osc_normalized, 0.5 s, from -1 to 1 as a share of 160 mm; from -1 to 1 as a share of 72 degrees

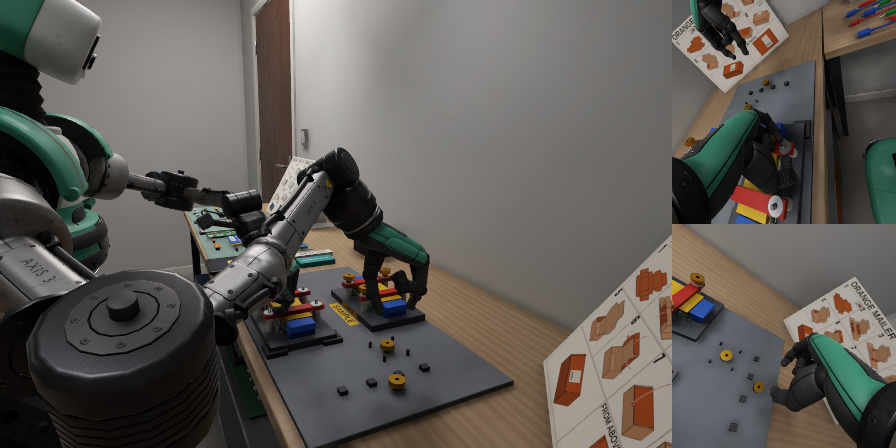R 523 -241 147, 1 -1 -100, 99 -17 1, 21, tips 15 21 124, 15 72 125, 6 43 74, -10 40 66, -21 39 60. L 385 -21 60, -10 -5 -99, -50 86 1, 13, tips 17 -28 106, 17 -67 107, 6 -44 74, -10 -40 65, -21 -39 59. Base. Camera 213 -714 400, 40 89 -23, 91 -41 1

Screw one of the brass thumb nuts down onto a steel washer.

[-0.001, -0.060, -0.313, 0.000, 0.000, 0.000, 0.56, 0.000, 0.000, 0.000, 0.000, 0.000, 0.000, 0.000, 0.000, 0.000, 0.000, 0.000, 0.000, 0.000, 0.000, 0.000, 0.104, 0.202, 0.163, 0.009, -0.002, 0.102, 0.73, 0.000, 0.000, 0.000, 0.000, 0.000, 0.000, 0.000, 0.000, 0.000, 0.000, 0.000, 0.000, 0.000, 0.000, 0.000, 0.000, 0.000, 0.000]
